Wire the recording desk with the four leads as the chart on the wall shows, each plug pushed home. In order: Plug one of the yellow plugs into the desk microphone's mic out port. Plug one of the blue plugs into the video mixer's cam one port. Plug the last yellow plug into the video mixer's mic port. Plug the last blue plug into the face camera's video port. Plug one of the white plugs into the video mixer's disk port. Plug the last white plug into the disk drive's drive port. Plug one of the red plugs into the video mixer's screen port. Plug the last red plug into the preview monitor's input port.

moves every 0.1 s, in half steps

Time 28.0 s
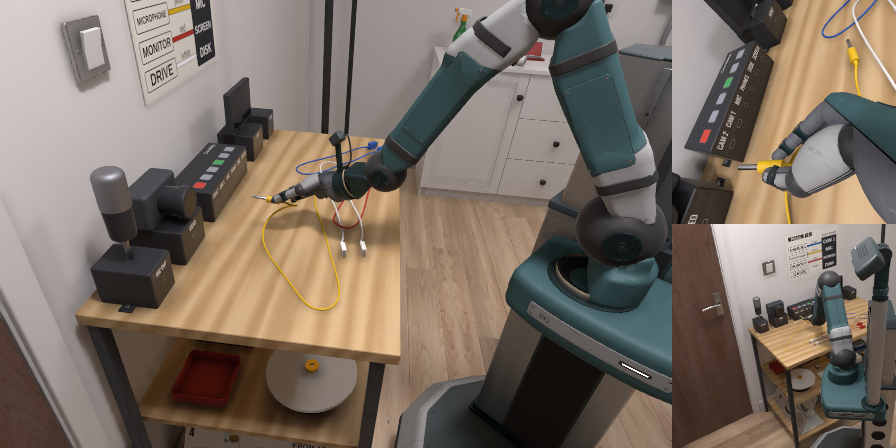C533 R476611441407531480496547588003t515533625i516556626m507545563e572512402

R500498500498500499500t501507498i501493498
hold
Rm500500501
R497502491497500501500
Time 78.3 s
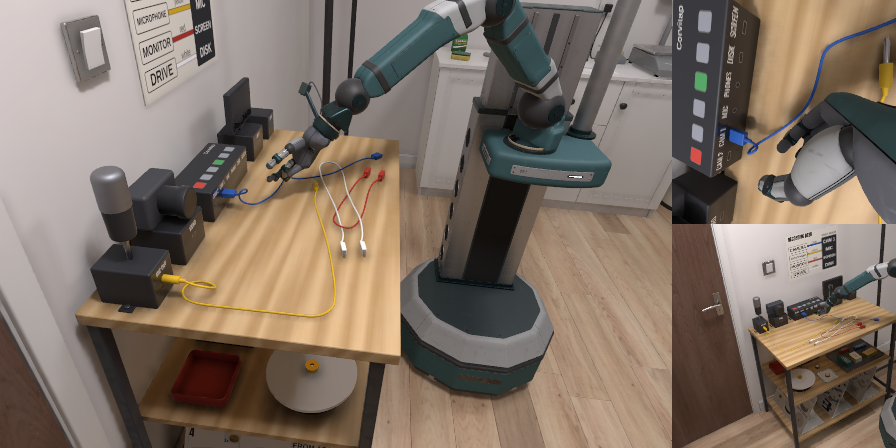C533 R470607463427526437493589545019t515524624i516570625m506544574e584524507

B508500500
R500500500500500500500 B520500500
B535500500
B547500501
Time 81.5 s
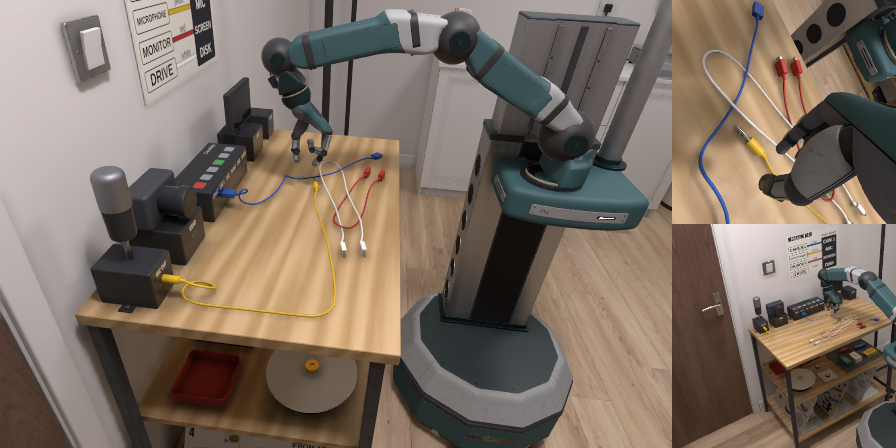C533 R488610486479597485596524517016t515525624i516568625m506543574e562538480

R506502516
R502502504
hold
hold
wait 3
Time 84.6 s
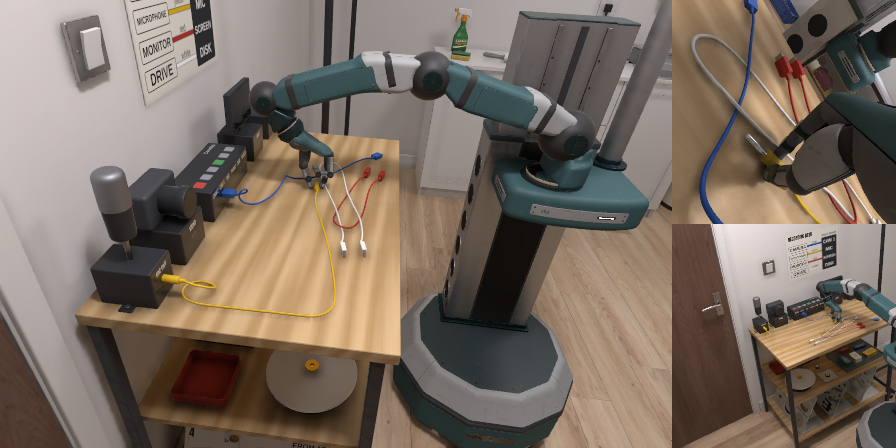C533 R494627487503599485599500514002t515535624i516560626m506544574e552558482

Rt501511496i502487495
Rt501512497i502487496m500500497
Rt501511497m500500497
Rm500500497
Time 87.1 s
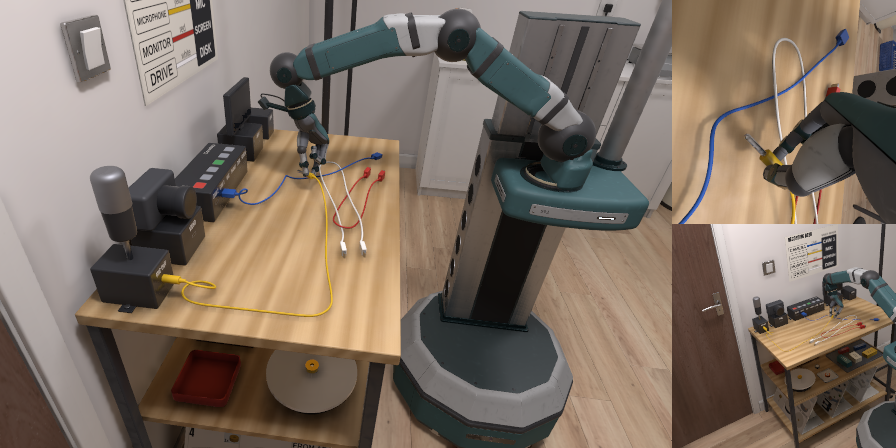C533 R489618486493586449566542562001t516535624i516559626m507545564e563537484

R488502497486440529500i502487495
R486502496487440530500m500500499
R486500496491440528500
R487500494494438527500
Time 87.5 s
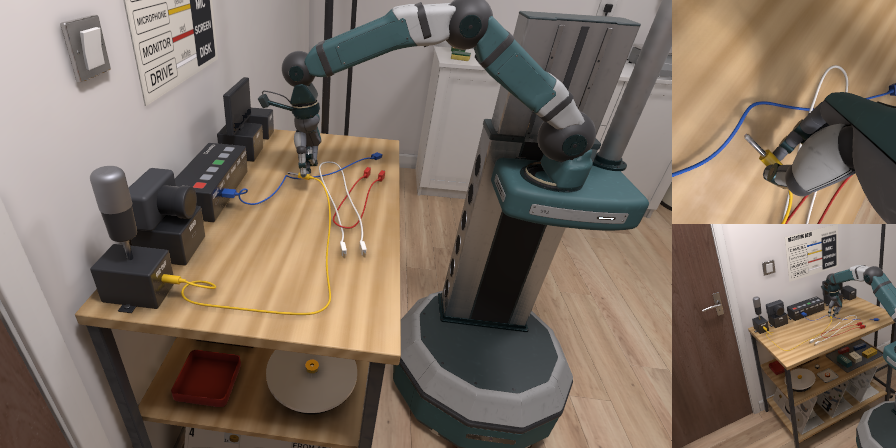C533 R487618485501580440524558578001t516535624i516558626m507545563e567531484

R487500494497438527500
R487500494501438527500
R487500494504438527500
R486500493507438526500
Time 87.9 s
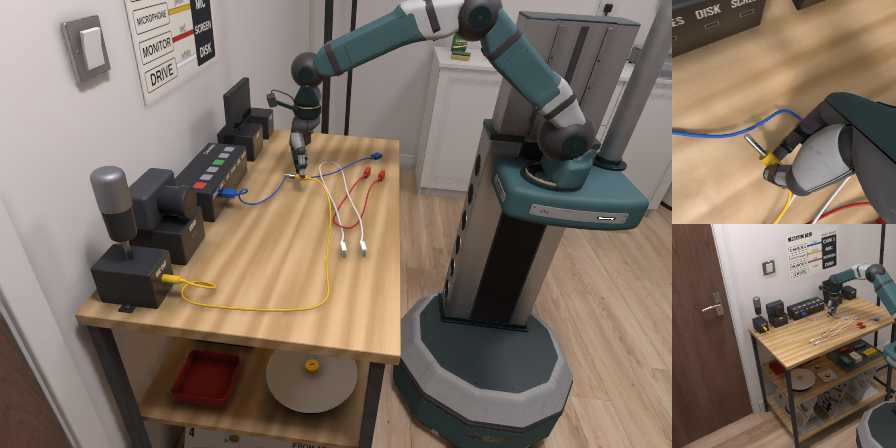C533 R485619483513581442475559577001t515535624i516558625m507545562e571527484

R487500491509438526500
R488498492512438525500
R489498491515440524500
R489500491516440523500
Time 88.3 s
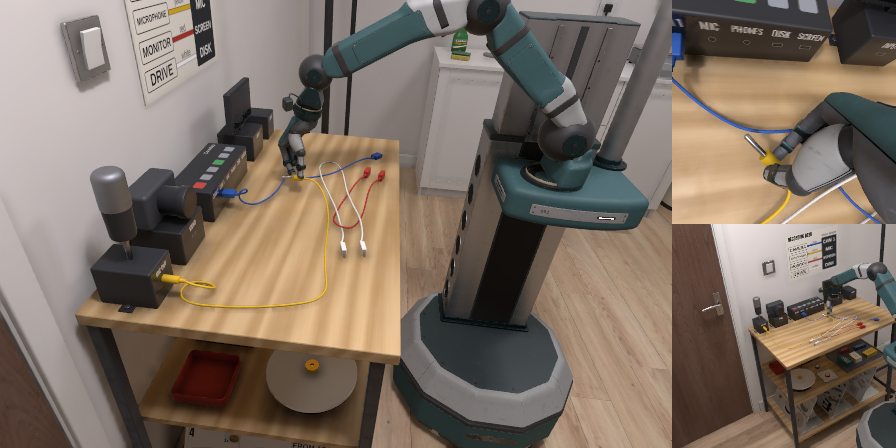C533 R482619482521588457434545560001t515535624i516558625m507545562e574524483

R489498491519440525500
R489498491522440524500
R491500489523440523500
R492500487526442522500
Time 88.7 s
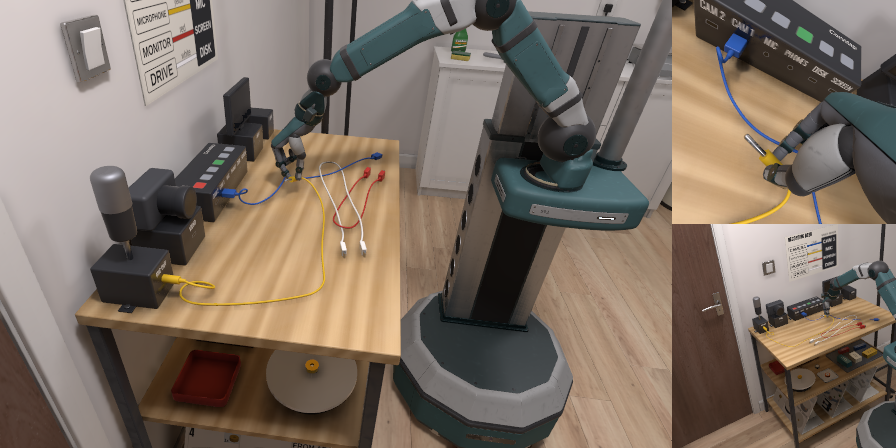C533 R480619481519596481407524529001t515535624i516558625m507545562e576521481

R493500488528444523500
R493500488529446524500
R493502488530450523500t502513496
R495516489525460517500
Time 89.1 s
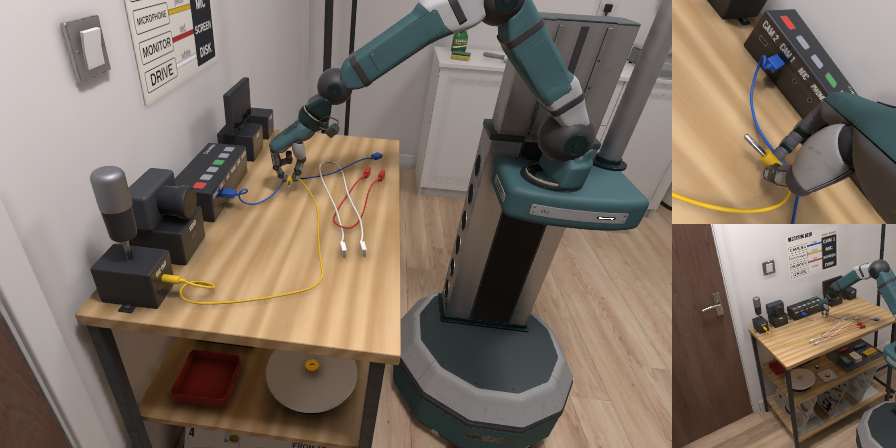C533 R478619480505600508400505493001t516535624i516558625m507545562e579519479

R497528493518472512500
R498536496510486507500
R501534498
R501522498
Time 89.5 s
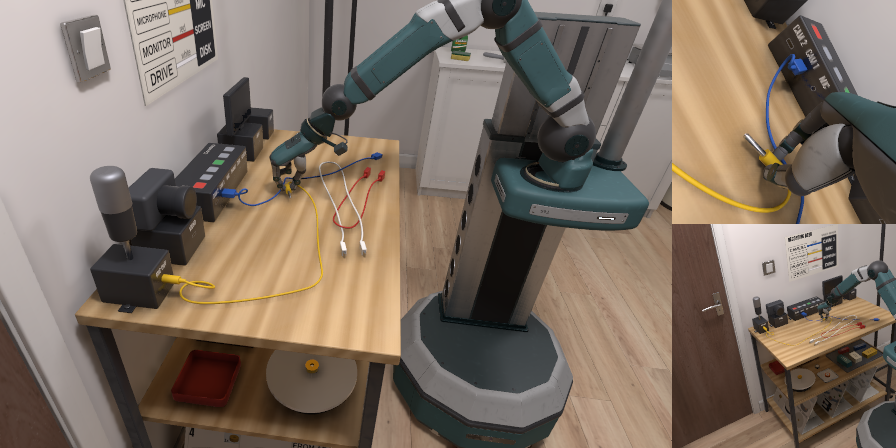C533 R477626479497599517402501480001t516535624i516558625m507545562e577521479

R500506500
hold
hold
hold
R499500502493510500500t500511497
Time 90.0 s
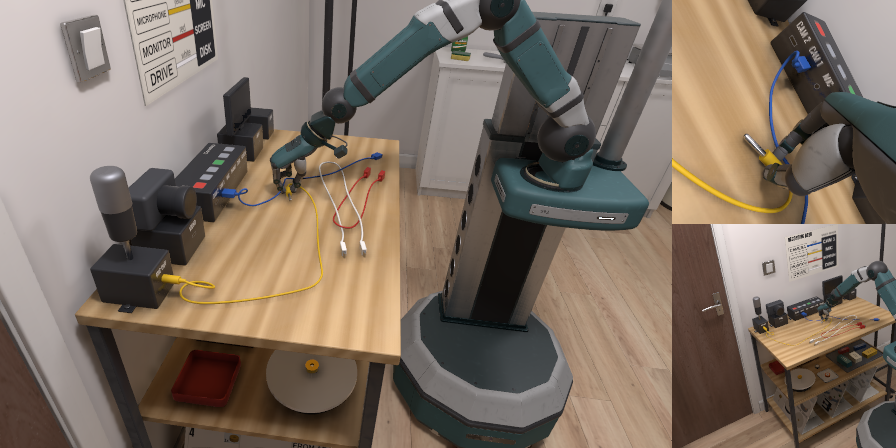C533 R477627479497599516402501480001t516535624i516558625m507545562e577521479

R501500503484522499500t500510497i501489496
R499498504477534499500t500508497i501491497
R498498506471542500500t501508498
R500500507469544503500t501507498i501492498
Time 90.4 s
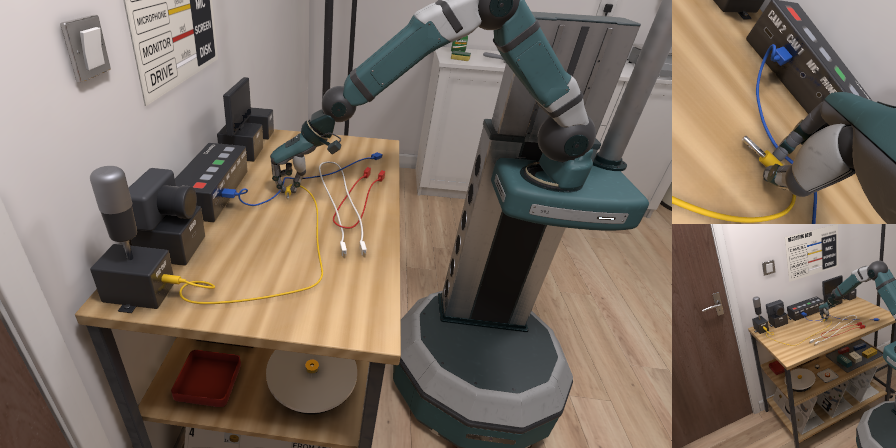C533 R477626480500600501400500503002t515535624i516558625m507545562e577521480

R503502507468544505500i501493498m500500501
R506500506467544507500t501505499i501495499m500499502
R504502508467544509500m500499503
R504502508468544512500m500499504
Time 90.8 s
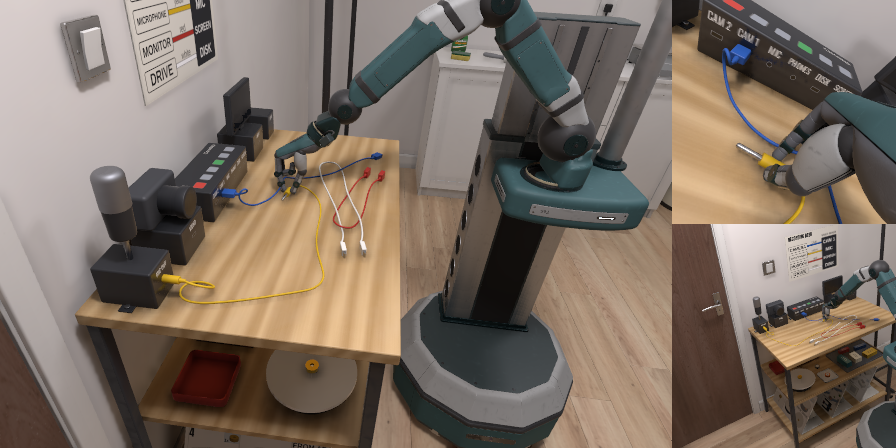C533 R477627480491597478406499535002t515535624i516558626m507544564e578520481

R506502506466542515500
R507504504465540520500
R507506504466538523500
R508506503465534527500
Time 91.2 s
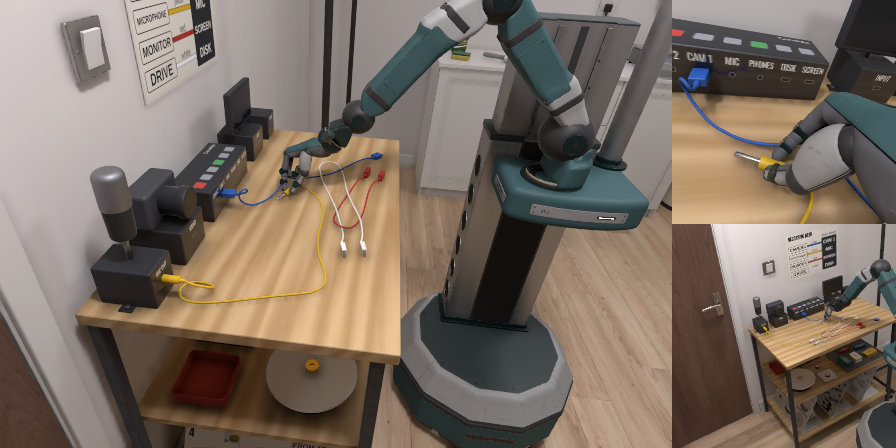C533 R478627480469586460421500562000t515535624i517557626m507544567e579519481

R508508503466532533500
R508510503467528535500
R508510503466524537500t500505499i500495499
R506512502467520538500i500494498
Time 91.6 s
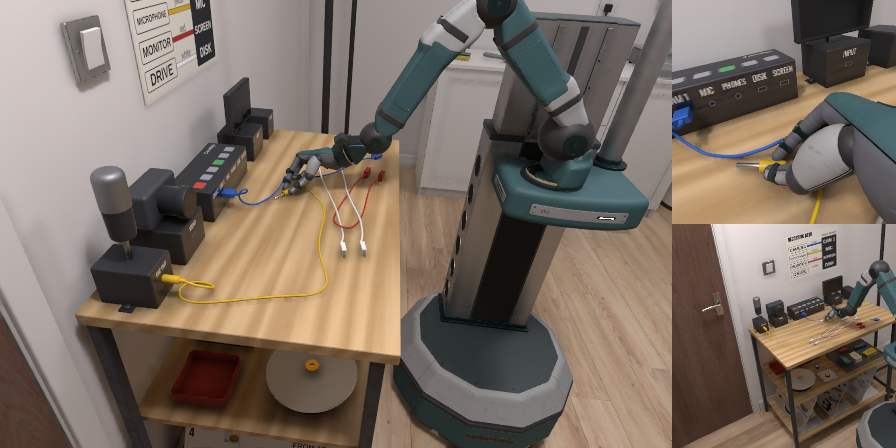C533 R478627480440563451436500577000t516536624i517557626m507544567e576522482

R505512503470516538500
R503512502476510532500m500500499
R503510499484506523500
R503508499492502512500
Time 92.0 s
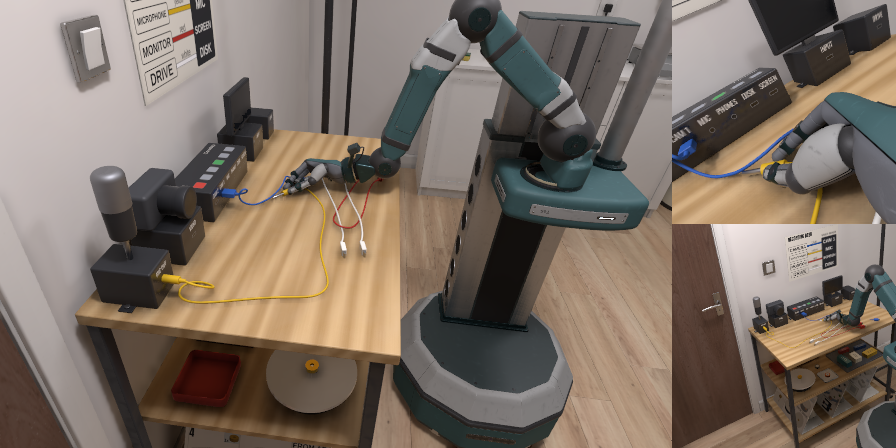C533 R478627481424538447443500582000t516536625i516556625m507544567e569529483

hold
R500506500500500500500
hold
R500502500t500507498i501493498
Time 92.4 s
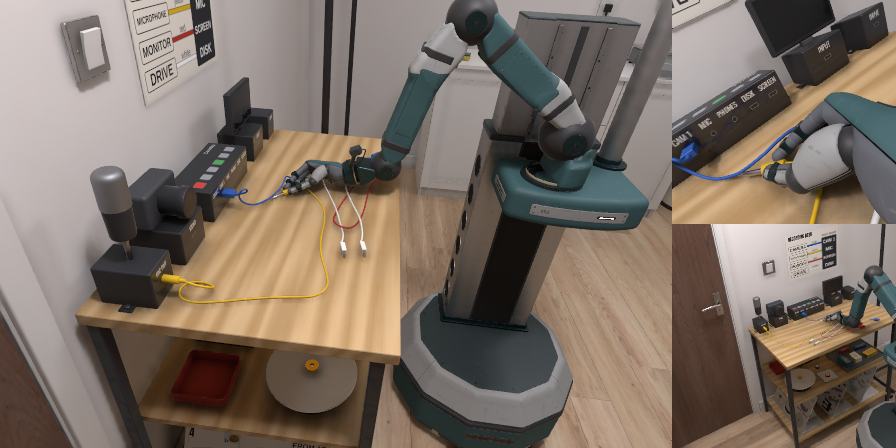C533 R478627481423536447444500583000t516536625i516557625m507544566e568530483

R500484500t500511496i502489496
R498464499495500497500t500513495i502487495m500501498
R494452494479506488500t500509497i501492497
R491450489461510479500t501508497i501492497m500501498
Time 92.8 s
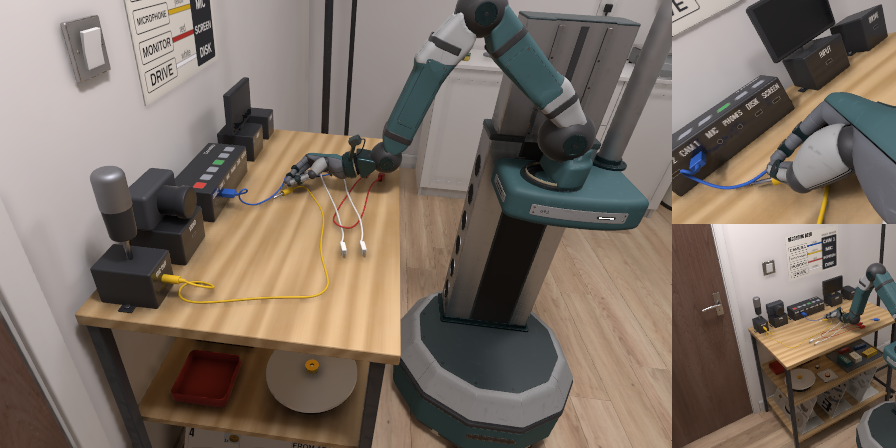C533 R478621480423535446445508583000t515541623i517551624m507545565e573524482

R488454485453514473500t500500502i500501502m500499509
R488458485456516473500i500500502
R491468489467514478500t500502501i500499501
R494480494477510484500t500503499i500496499
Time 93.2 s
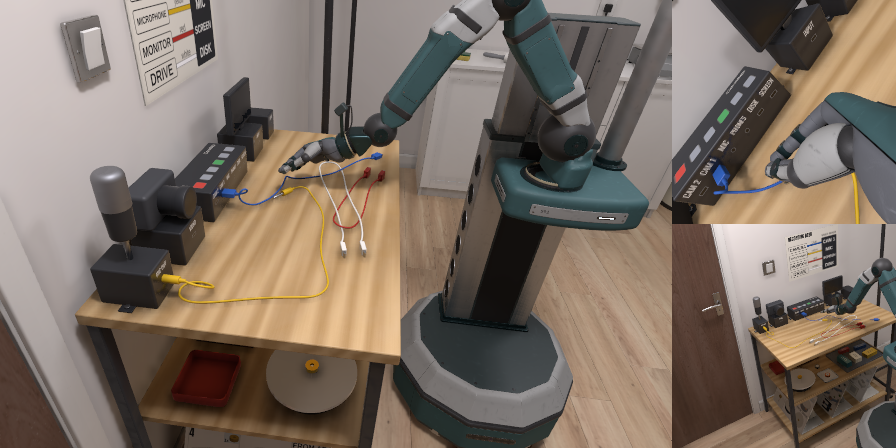C533 R476612477423531444459542581000t515540625i517553626m507543573e583516480

R498490496488506492500t501509497i502490497m500500499
Rt501514495i502486495m500500497
Rt502515495i503485495
Rt501512496i502489496m500500497
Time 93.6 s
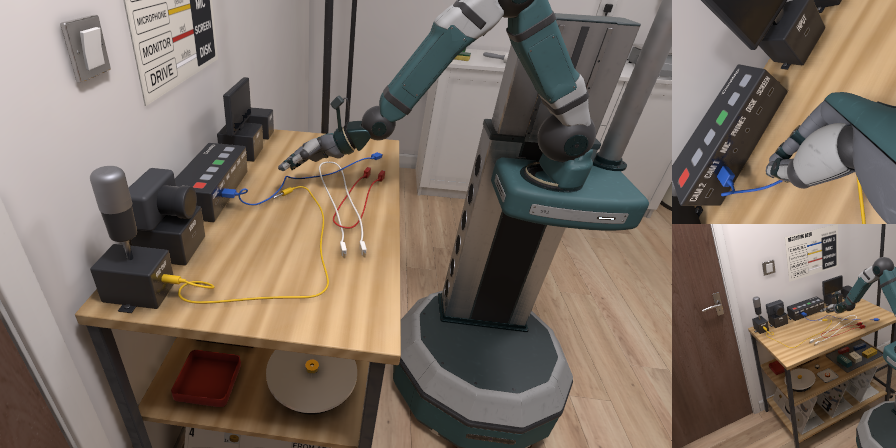C533 R475611477423531445462548579000t515541625i517550625m507544571e584515480

Rt501511497i501491497m500500497
Rt501512496i499489496m500500497
Rt501510497i500491497m500500497
Rt501509497i501493497m500500497
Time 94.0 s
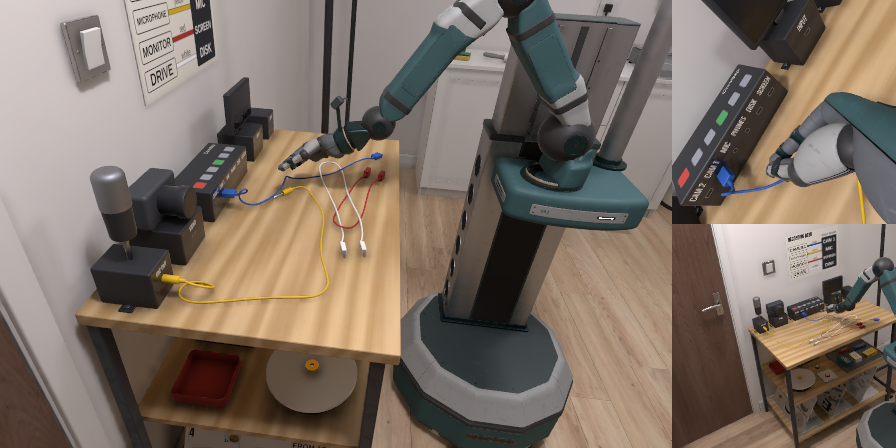C533 R475611477423531445462548579000t514541625i517551625m507544567e584515480

Rm500500498
Rt501504499i500498499m500500501
Rt501503499i500501500m500500504
Rt501500500i499505501
Rt501492500i499513502m500500505
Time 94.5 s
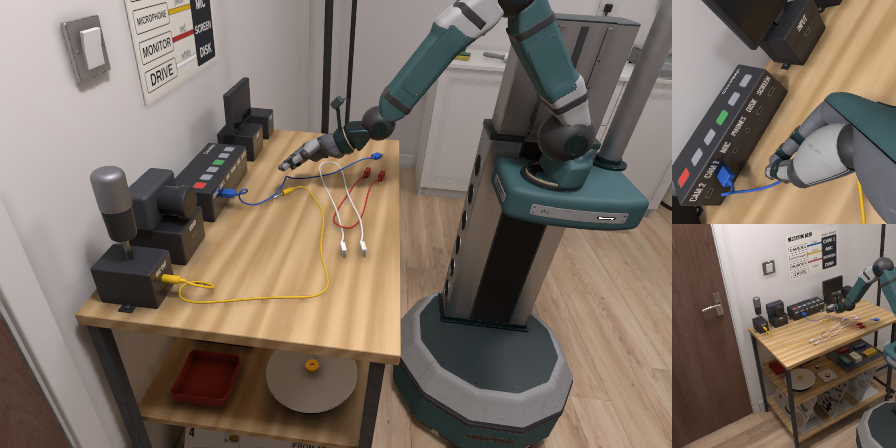C533 R475611477423531445462548579000t514539625i517551625m507544570e584515480

Rt500484500i498519502m500500505
Rt500485499i498519500
Rt500489499
Ri500509497
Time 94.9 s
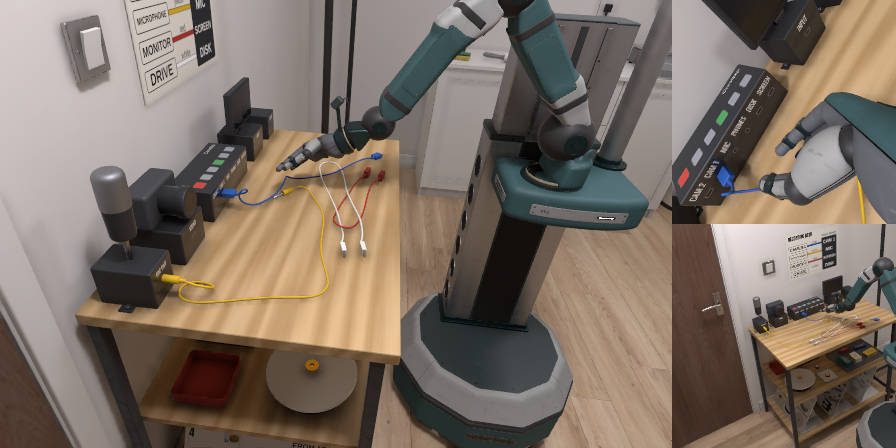C533 R475611477423531445462548579018t515523624i515568626m507544574e584515480

Ri500504499
hold
hold
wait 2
R500482500
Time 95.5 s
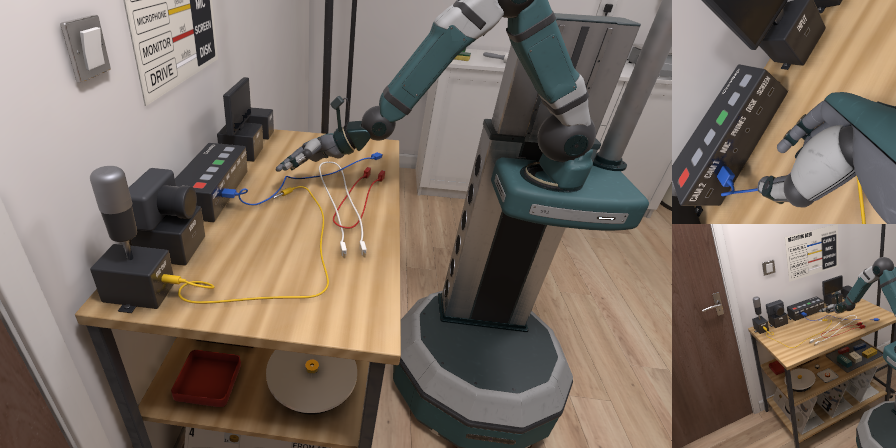C533 R475611477423531445462548579020t515522624i515571626m507544574e584515480

R500464500
R500458500
R500462500
R500478500
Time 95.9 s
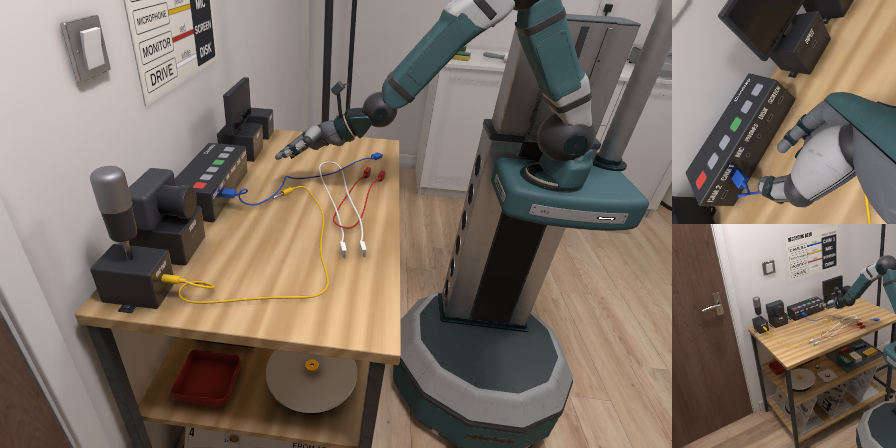C533 R475603477423531445462548579020t515522624i515571626m507544574e589512479

hold
hold
hold
R506506502509494497500t500501500i500497499
R514514504521488494500t501506500i501493499m499500499
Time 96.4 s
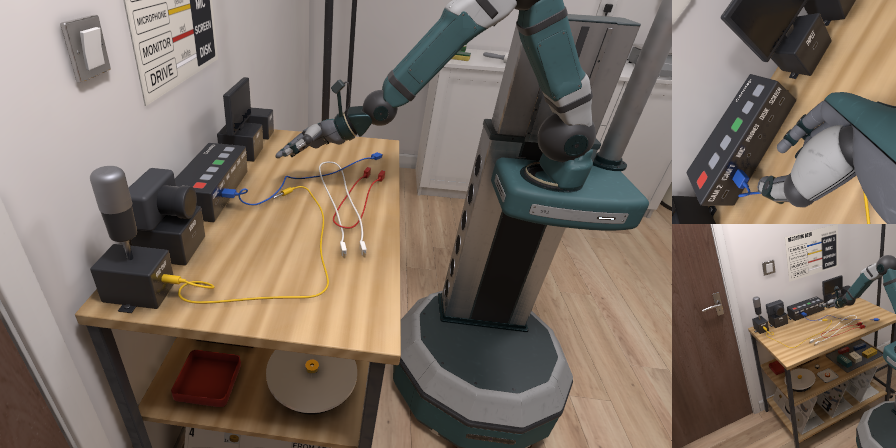C533 R476603477424533444462546580020t515522624i515571626m507544574e590512479

R522522507533480493500t500501500i500498500m499500500
R529530510543474493500t500505499i500496499m500500499
R535536512552468491500t500499500i500502500m500500501
R537538510554464491500i500502500
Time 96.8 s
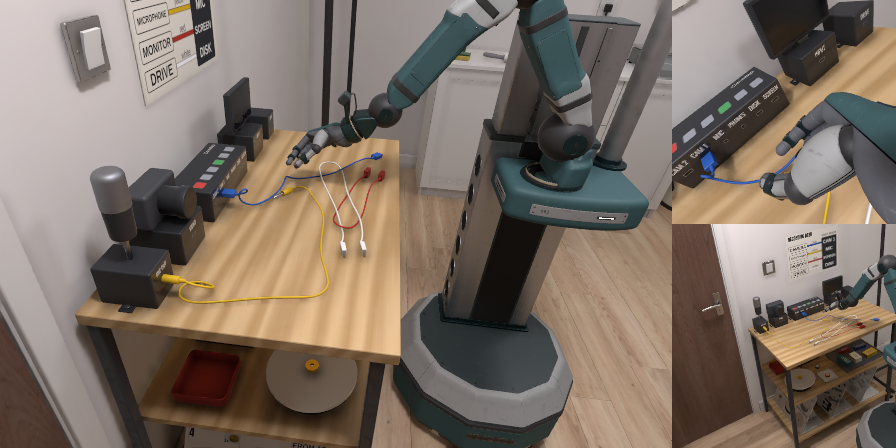C533 R482610479437554445448523582014t515526624i516566625m506543574e591511480

R533536508550466490500
R529530507543470490500
R523524506532478492500
R514516504521486494500
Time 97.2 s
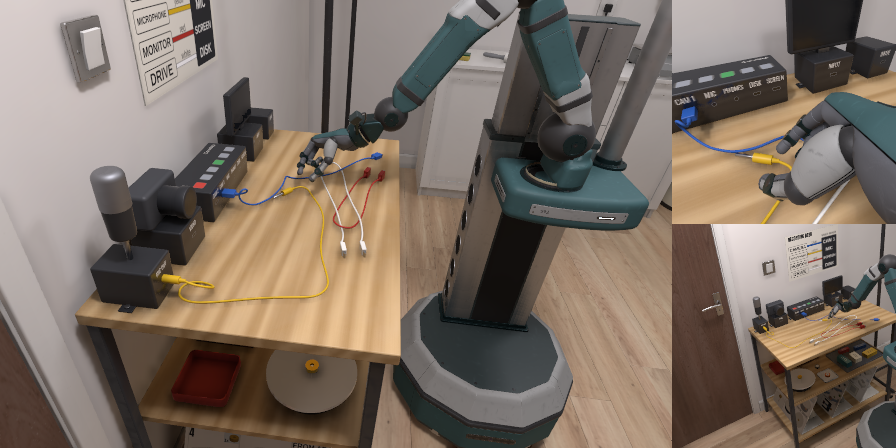C533 R489617481452574453432502574016t515525624i516569625m506544575e591511481

R506508502511492498500
hold
hold
hold
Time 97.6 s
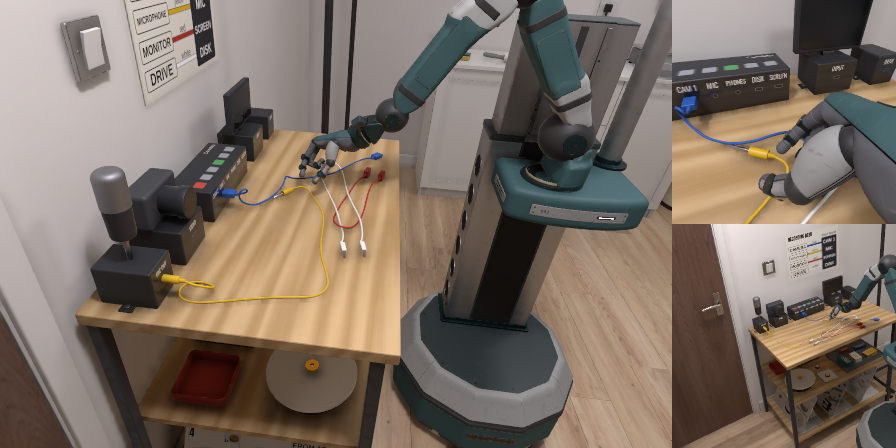C533 R490618481454577455430499571016t515525624i516569625m506544575e591511481

R484506502
R467512502
R455520503
R452522504
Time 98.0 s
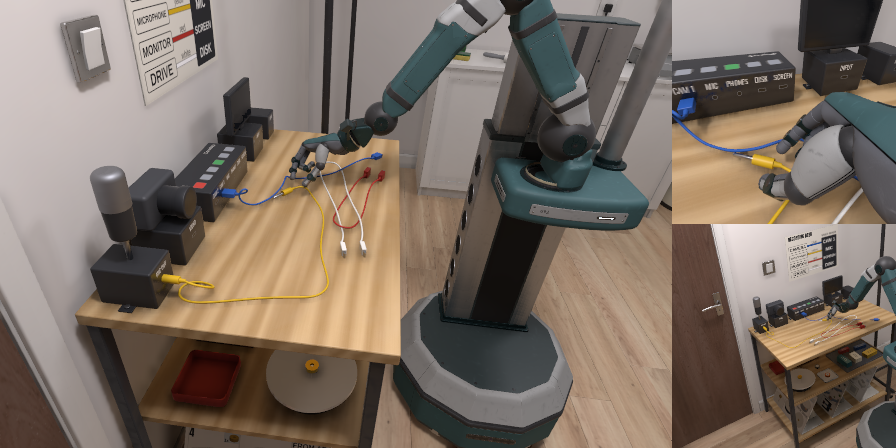C533 R483621482454577455430500571016t515525624i516569625m506544575e586514482

R461526501
R475528498
R486528496500500500500
R493524496
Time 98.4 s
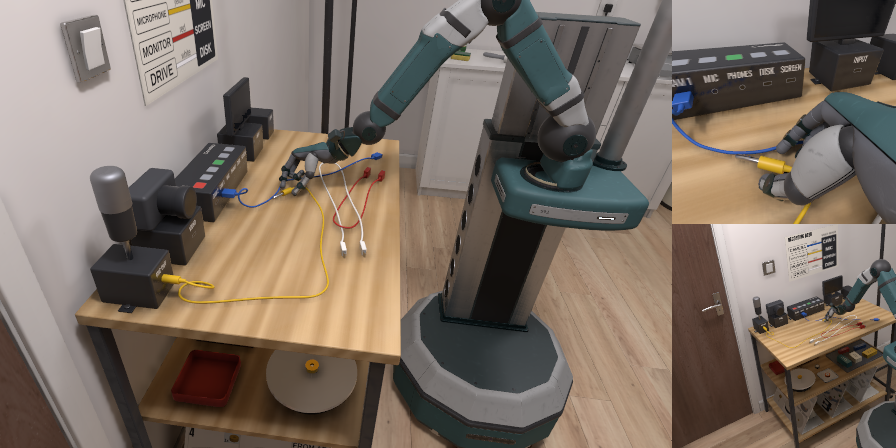C533 R478627481455577455429500571016t515525624i516569625m506544575e579519482

R497514498
R499506497500500500500
Rt498500500i499500500
R500506500t498504500i499496500
Rt499504500
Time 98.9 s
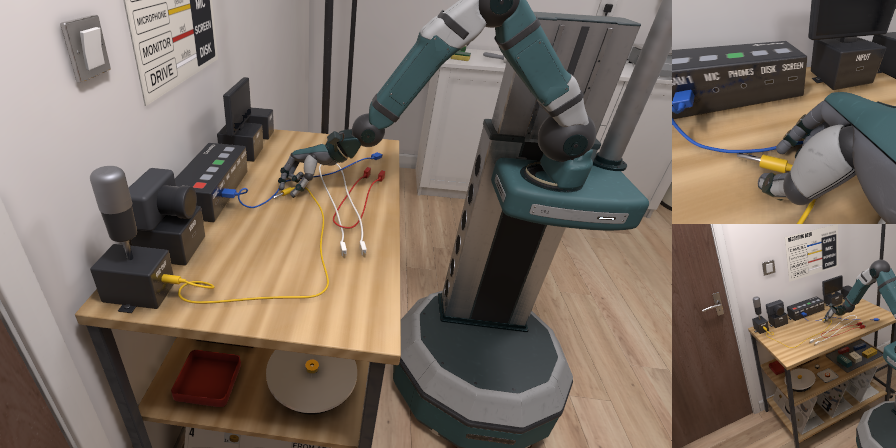C533 R477628481454576454429500571016t516525624i515569625m506544575e578520482

Ri500496500
Rt499504500i500495500
Rt499504500i500494500
Rt499504500
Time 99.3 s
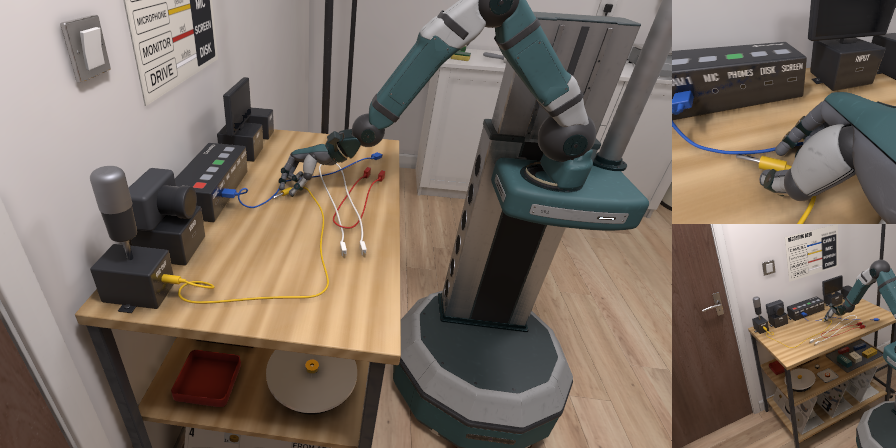C533 R477627481454576455429499571010t516530624i515566626m506544575e578520482

Rt499504500i500492499
Rt499504500i500492499
R502506497t499504500
Rt499505500i501495500
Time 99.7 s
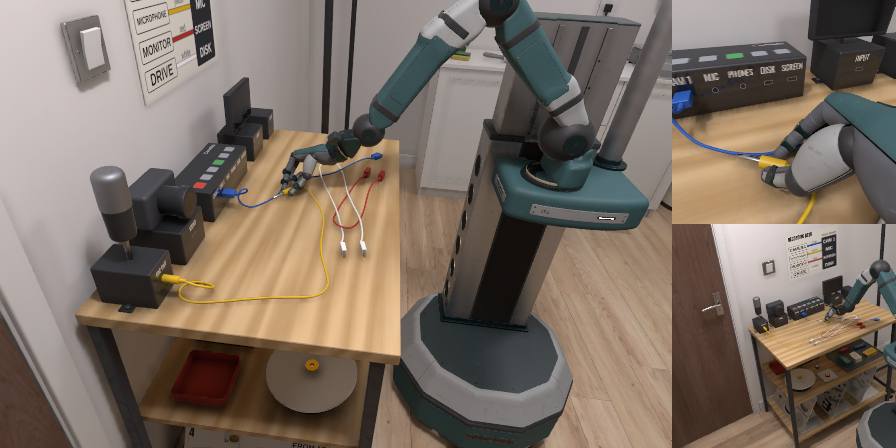C533 R477628481454576455429500571003t516533625i516560626m506544575e578520482

Rt499502499i501497499
Rt499508498i501492498m500500498
Rt500512496i502487496m500500497
R500504500t500514496i502486496
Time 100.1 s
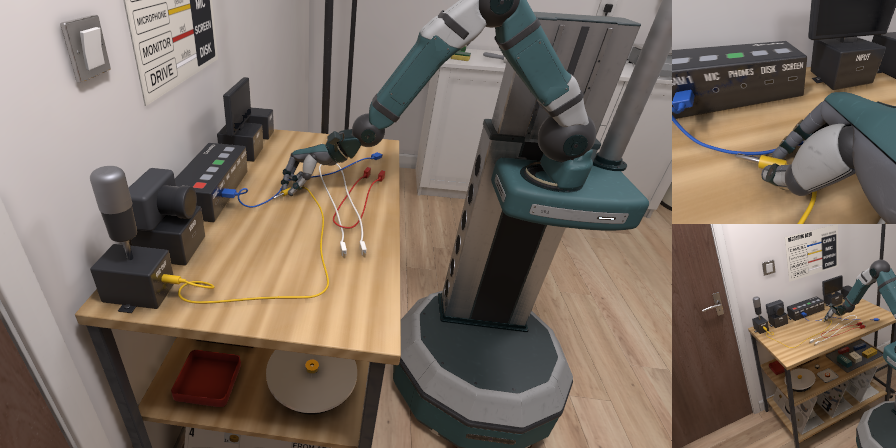C533 R477628481454576454429500571002t517534625i516558626m506544573e578520482

Rm500500497
Ri502487495m500500497
R500504500500500500500t500512496m500500497
R503506499494504506500t499511497i501489496m500500497
R504508501486510514500t499510497i501491497m500500497
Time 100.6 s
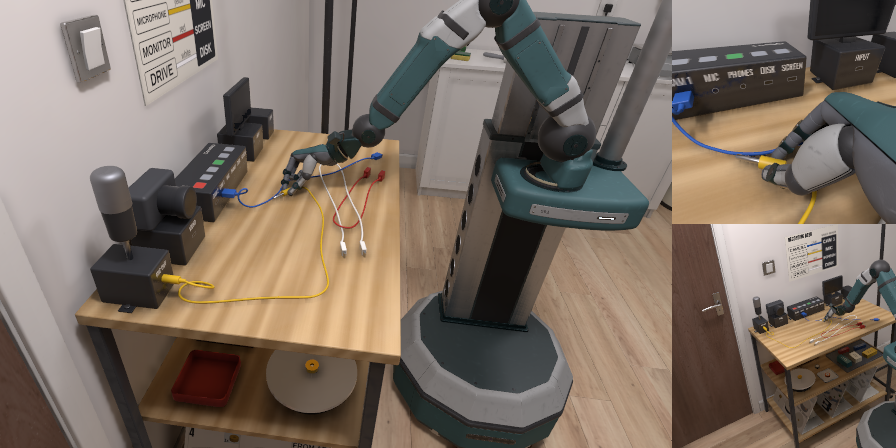C533 R477628481453575454430500572001t517535625i516558626m506544569e577520482

R506510502479516524500t499509497m500500497
R506512502472518532500t499508498i501492498m500500497
R506514502469518535500m500500497
R504514501472514534500m500501498
